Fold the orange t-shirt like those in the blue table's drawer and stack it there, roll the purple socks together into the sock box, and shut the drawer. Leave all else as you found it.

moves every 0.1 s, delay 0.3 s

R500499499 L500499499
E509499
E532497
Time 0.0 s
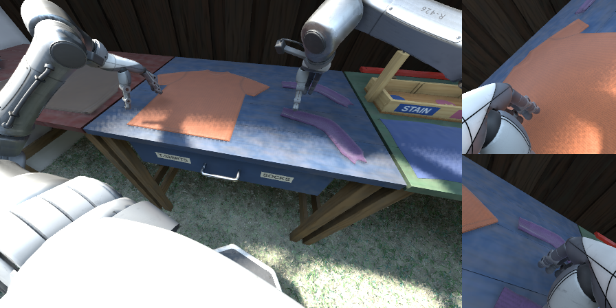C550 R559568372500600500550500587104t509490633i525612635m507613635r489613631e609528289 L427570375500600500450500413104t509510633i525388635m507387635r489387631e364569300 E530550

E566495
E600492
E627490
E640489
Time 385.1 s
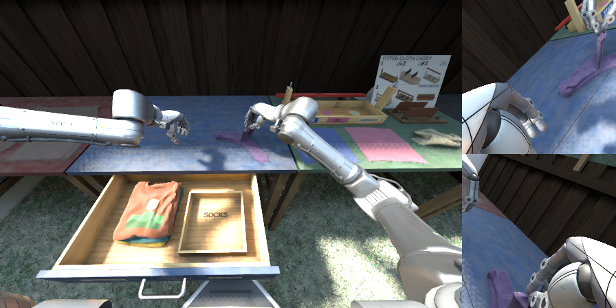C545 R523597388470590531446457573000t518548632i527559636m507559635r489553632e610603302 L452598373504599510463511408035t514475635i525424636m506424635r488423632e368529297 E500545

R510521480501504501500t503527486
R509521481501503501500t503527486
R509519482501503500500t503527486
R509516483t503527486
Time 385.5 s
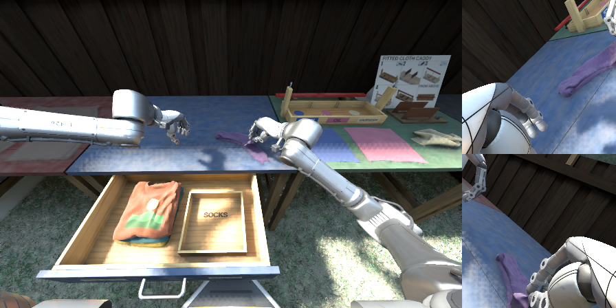C545 R527606379472589535454455577000t518548632i527559636m507559635r489553632e612614290 L452598373504599510463511408035t514475635i525424636m506424635r488423632e368529297 E500545

R508514484500501500500t503527486
R508513485501501501500t503527486
R506509488501501501500t503527486
R504504494t503527486
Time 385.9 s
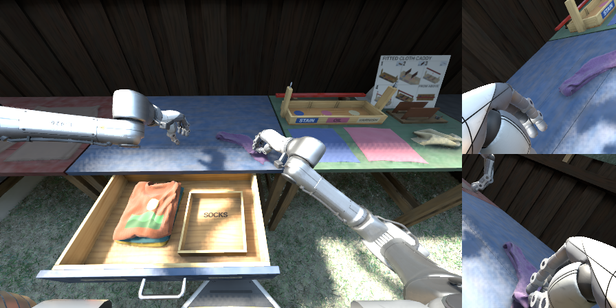C545 R531614373473589537457454578000t518548632i527559636m507559635r489553632e614621279 L452598373504599510463511408035t514475635i525424636m506424635r488423632e368529297 E500545

Rt503527486
Rt503527486
Rt503527486
R500499499498500499500t502523489i495482492m499492496r500501500
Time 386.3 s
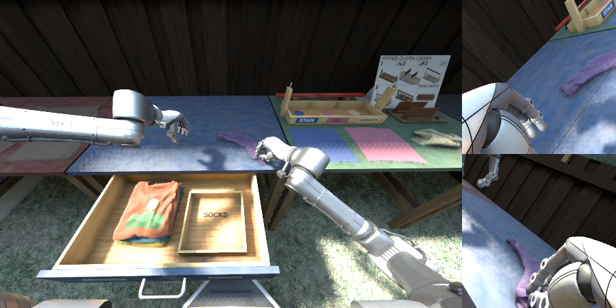C545 R534618367473588539458453578000t518548632i527559636m507559635r489553632e615624272 L452598374504599510463511408035t514475635i525424636m506424635r488423632e368529297 E500545

R500498499494499497500t500509496i497492496m500498498r500506500
R501498499492499495500t498493501i498503499m500504500r500512501
R501498499491499494500t498488502i498507500m500505500r500512500
R501497498491499495500t498486503i498507500m500505501r500507500
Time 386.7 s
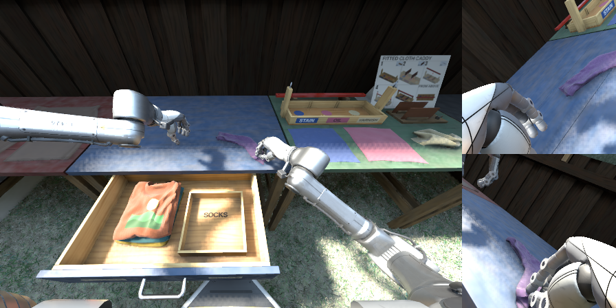C545 R534619368473588538458453578000t518548632i527559636m507559635r489553632e615623273 L452598374504599510463511407035t514475635i525424636m506424635r488423632e368529297 E500545

R501497498492498495500t499493502i499503501m500502501r500501499
R501497498493499496500t499496500i500503500m500503500r500502500
R500498499494499497500t499496500i500505500m500505500r500506500
R500498499496500497500t499492500i500509500m500509500r500509500
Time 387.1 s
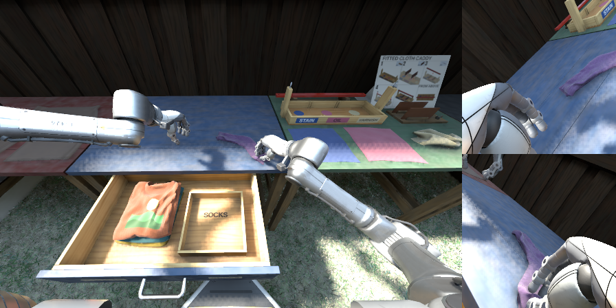C545 R534618367479594526454467582010t517538634i525564635m506564635r489565632e617617281 L452598373504599510464511407035t514475635i525424636m506424635r488423632e368529297 E500545

R501498498497500497500t498491500i500510500m500510500r500510500
R501499498496500498500
R501499498496499498500m500503500
R501498499497500498500
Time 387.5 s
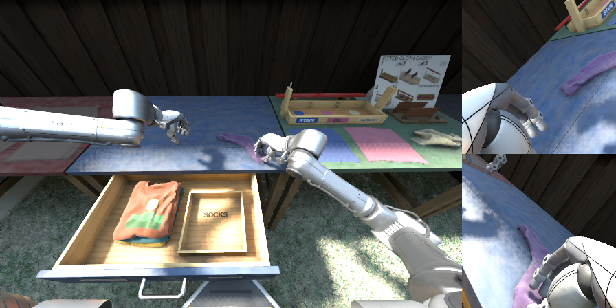C545 R534618366484597518452476584022t515532634i525570635m507570635r489570632e618612286 L452598373504599510463511407035t514475635i525424636m506424635r488423632e368529297 E500545

R501498498497500498500i500499500m500499500r500499500
R500498500496500498500t500497500i500502500m500503500r500503500
R499497502495499497500t499494500i500506500m500506500r500506500
R497496503495499497500
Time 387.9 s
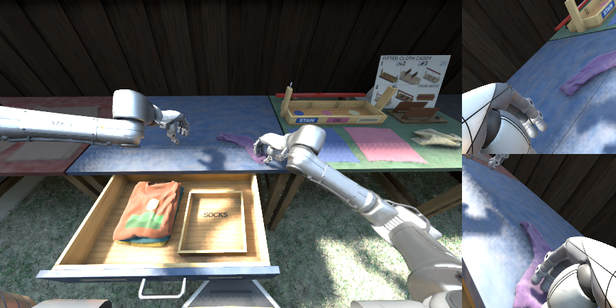C545 R535618366487598513451482585035t514525634i525576635m507576635r489577632e618610289 L452598373504599510463511407035t514475635i525424636m506424635r488423632e368529297 E500545

R497495504496500497500
R497496504496500497500
R498496504495500497500t500501500i500499500m500499500r500499500
R497497505496500498500t500501500i500499500m500499500r500500499
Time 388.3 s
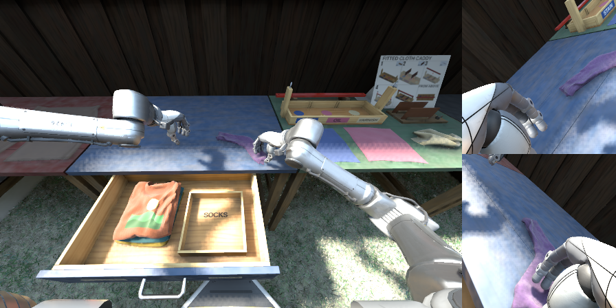C545 R535617366490599507450489586042t514522634i525580635m507580635r489581632e617606293 L452598373504599510464511407035t514475635i525424636m506424635r488423632e368529297 E500545

R496499506497500499500t500501500
R495500508498500499500t500499500
R495501508498500499500t500499500m500501500
R496500506r500500501
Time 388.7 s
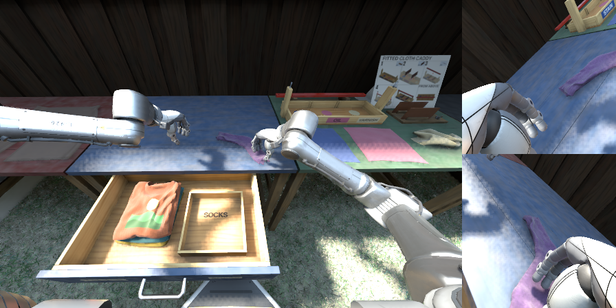C545 R533616368494600500449497586045t514520634i525582635m507581635r489582631e615603299 L452598373504599510463511407035t514475635i525424636m506424635r488423632e368529297 E500545

R498500502
hold
hold
hold
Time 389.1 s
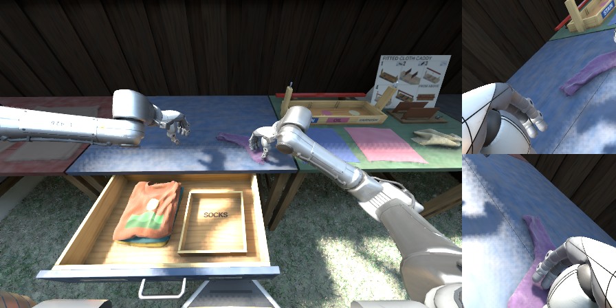C545 R532617371495600497449500586046t514520634i525581635m507581635r489583631e612601302 L452598373504599510464511407035t514475635i525424636m506424635r488423632e368529297 E500545

hold
hold
R501499499
hold
R501499499
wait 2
R501502499501500500500t500501500m500499500r500499500
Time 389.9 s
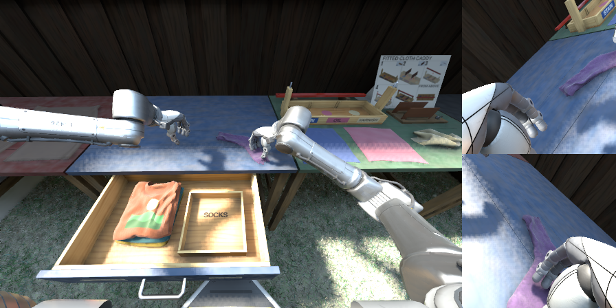C545 R531617371495600497449500586046t514520634i525581635m507582635r489583632e612602302 L452598373504599510464511407035t514475635i525424636m506424635r488423632e368529297 E500545

R501505499
R500507499502500501500
R500507499
R500505499502500501500
R501504499
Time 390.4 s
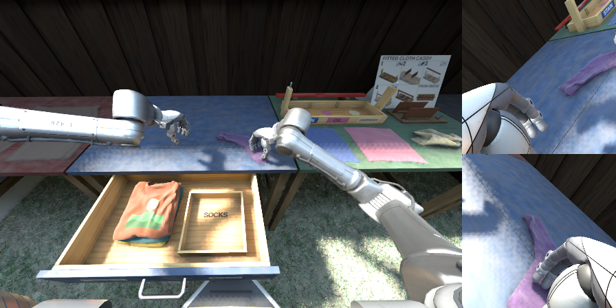C545 R532618371495600498449499586045t514520634i525581635m507581635r489582632e612602302 L452598373504599510463511407035t514475635i525424636m506424635r488423632e368529297 E500545

R501503499501500501500
R501502499501500501500
R500502499t500499500
Rt500501500i500498500m500498500r500497500
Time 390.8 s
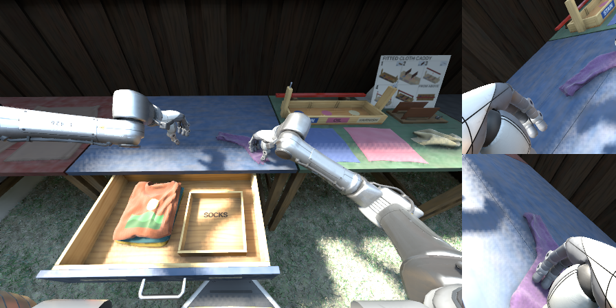C545 R532621372494600500449497586044t514521634i525581635m507581635r489582632e612605300 L452598373504599510463511408035t514475635i525424636m506424635r488423632e368529297 E500545

R500502499501500500500t501504500i500495500m500495500r500494500
R501502499501500501500m500495500
R501502499501500501500i500495500m500495500r500494500
R501502499501500501500t501504500i500495500m500495500r500494500
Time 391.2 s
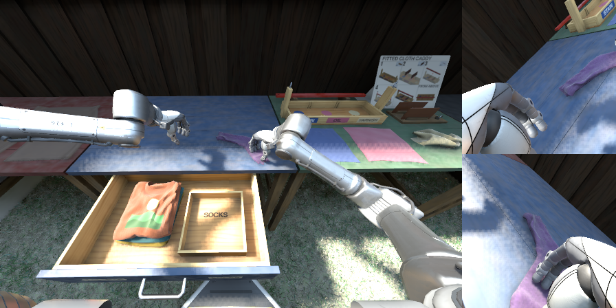C545 R531621372493600501449496586043t514521634i525580635m507580635r489580632e613605299 L452598374504599510464511407035t514475635i525424636m506424635r488423632e368529297 E500545

R500502499502500501500t501504500i500495500m500495500r500494500
Rt501504500i500495500m500495500r500494500
R500503499501500501500t501505500i500495500m500495500r500494500
R501503499501500501500i500495500m500495500r500494500
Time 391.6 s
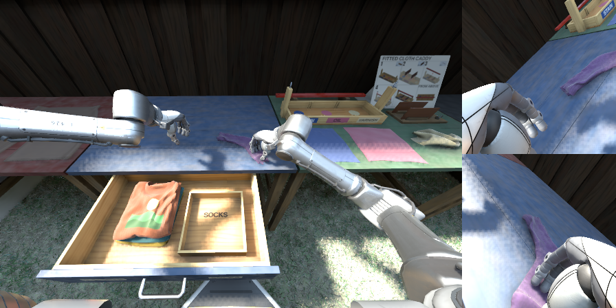C545 R532620372493600502449494586034t514524634i525574635m507574636r489572632e613605299 L452598374504599510464511407035t514475635i525424636m506424635r488423632e368529297 E500545

R501503499502500501500t501505500i500495500m500494500r500494500
Rt501505500i500495500m500494500r500494500
R500503499502501501500t501505500i500495500m500494500r500494500
Rt501505500i500495500m500494500r500494499
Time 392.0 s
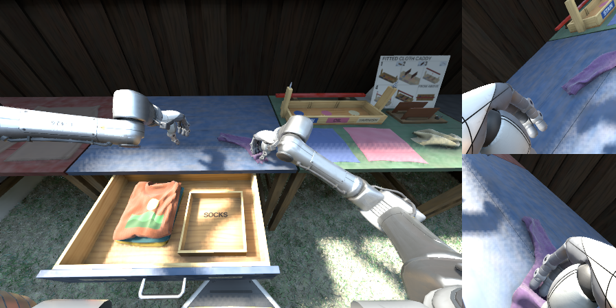C545 R532620372492600504449493586025t515527634i525568635m507568636r489565632e613606298 L452598374504599510463511408035t514475635i525424636m506424635r488423632e368529297 E500545

R500502499501500501500t501505500i500495500m500494499r500494499
R501502499501500501500t501505500i500494500m500494499r500494500
R501502499502500501500t501505501i500494500m500494500
Rt501505500i500494500m500495500r500496500
